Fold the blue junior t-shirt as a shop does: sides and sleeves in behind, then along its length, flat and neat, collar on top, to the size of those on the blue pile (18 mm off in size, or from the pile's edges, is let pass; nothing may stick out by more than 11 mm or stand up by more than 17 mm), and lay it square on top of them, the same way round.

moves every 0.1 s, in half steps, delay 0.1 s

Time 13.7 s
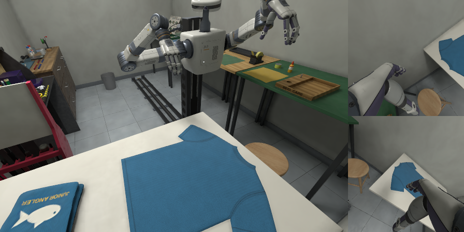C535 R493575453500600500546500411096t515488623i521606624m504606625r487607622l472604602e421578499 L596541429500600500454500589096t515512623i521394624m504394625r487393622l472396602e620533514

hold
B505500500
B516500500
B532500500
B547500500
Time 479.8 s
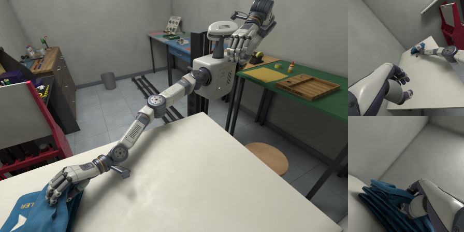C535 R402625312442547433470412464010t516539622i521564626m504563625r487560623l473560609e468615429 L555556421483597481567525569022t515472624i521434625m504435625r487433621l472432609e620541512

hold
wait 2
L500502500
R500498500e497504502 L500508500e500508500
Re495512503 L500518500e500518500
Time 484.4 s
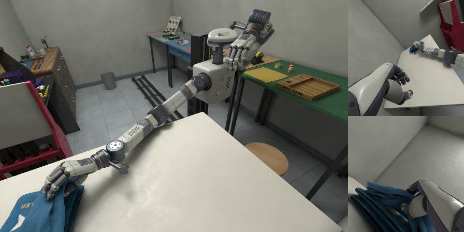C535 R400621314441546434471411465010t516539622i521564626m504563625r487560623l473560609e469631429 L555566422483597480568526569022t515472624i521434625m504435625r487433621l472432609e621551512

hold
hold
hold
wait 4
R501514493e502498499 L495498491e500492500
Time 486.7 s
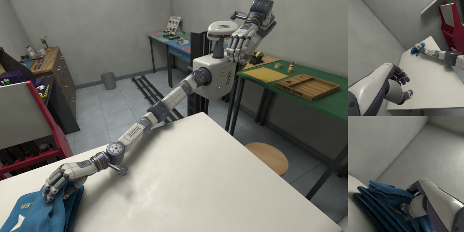C535 R400623313442547434470412464010t516539622i521564626m504563625r487560623l473560609e470624429 L554556421483597481568525569022t515472624i521434625m504435625r487433621l472432609e620541512

hold
Re493490504
hold
Re489482501
hold
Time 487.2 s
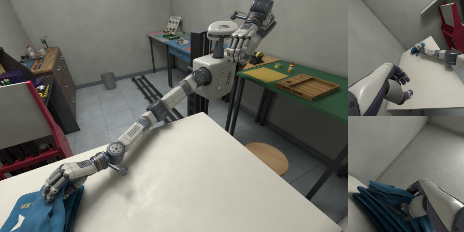C535 R400623313442547434470412464010t516539622i521564626m504563625r487560623l473560609e469623429 L554556421483597481568525569022t515472624i521434625m504435625r487433621l472432609e620541512

Re492482502
hold
Re494482501
hold
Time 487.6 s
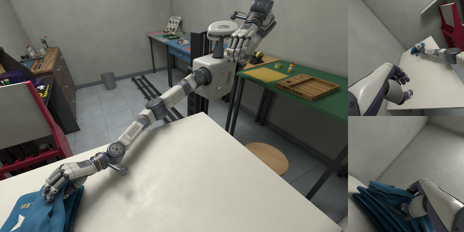C535 R400623313442547434470412464010t516539622i521564626m504563625r487560623l473560609e468620430 L554556421483597481568525569022t515472624i521434625m504435625r487433621l472432609e620541512

Re496486497
hold
Re497486499
hold
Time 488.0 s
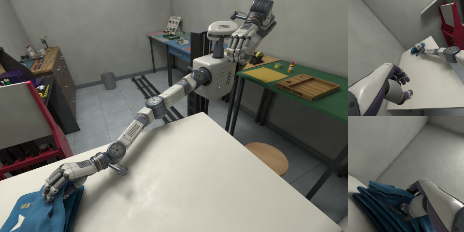C535 R400623313442547434470412464010t516539622i521564626m504563625r487560623l473560609e467618430 L554556421483597481568525569022t515472624i521434625m504435625r487433621l472432609e620541512

hold
Re499492498
hold
Re500488496
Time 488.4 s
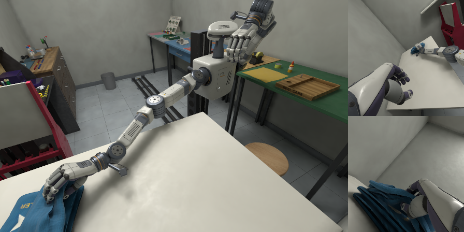C535 R400623313442547434470412464010t516539622i521564626m504563625r487560623l473560609e467616430 L554556421483597481568525569022t515472624i521434625m504435625r487433621l472432609e620541512

hold
hold
Re500492496
hold
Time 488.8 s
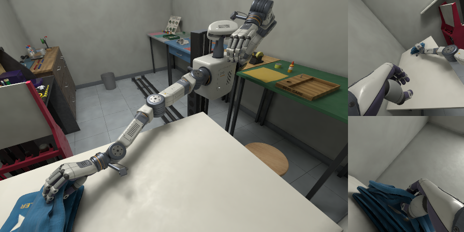C535 R400623313442547434470412464010t516539622i521564626m504563625r487560623l473560609e467615430 L554556421483597481568525569022t515472624i521434625m504435625r487433621l472432609e621540512

hold
hold
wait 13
R502498499
hold
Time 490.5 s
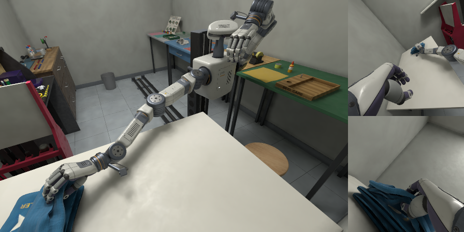C535 R400623313442547434470412464010t516539622i521564626m504563625r487560623l473560609e468614429 L554556421483597481568525569022t515472624i521434625m504435625r487433621l472432609e621540512

R502496499r501497499
Rt501517493i499486495m500493497r501498499l500501500
R502496499t500502499i500494498m500498499r501502499l500505500
Rt499491502i500499500m500501500r500505499l500507500
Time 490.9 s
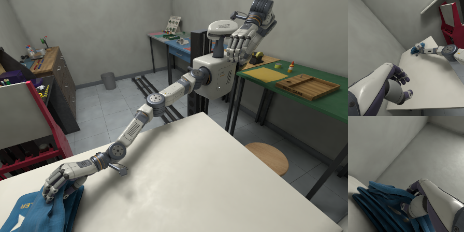C535 R400623313442547434470412464010t516539622i521565626m504563625r487560623l473560609e468614429 L554556421483597481568525569022t515472624i521434625m504435625r487433621l472432609e621540512

R503498501t499487502i500503500m500504500r500508499l500509500
R503498501t499488502i500504500m500504500
Rt499490501i500505500m500505500r500505500l500505500
R502496499t499494500r500503500l500504500
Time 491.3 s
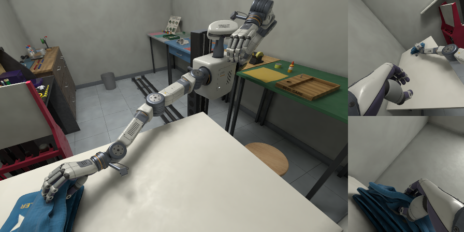C535 R401622313442547434470412464027t515525625i521567626m504567625r487568621l473569609e467613430 L554556421483597481568525569022t515472624i521434625m504435625r487433621l472432609e621540512

Ri500504500m500504500r500504500l500505500
Ri500503500m500503500r500504500l500504500
R500498500t500498500i500505500m500505500r500505500l500505500
R502498499
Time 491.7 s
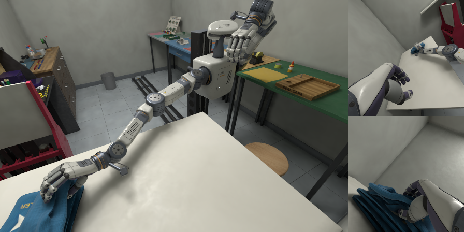C535 R401622313442547434470412464036t515521625i521572626m504572625r487573622l473574609e467613430 L554556421483597481568525569022t515472624i521434625m504435625r487433621l472432609e621540512

R503498501t500497500i500504500m500504500r500503500l500504500
R505498502r500502500l500502500
R507498505
R508498507
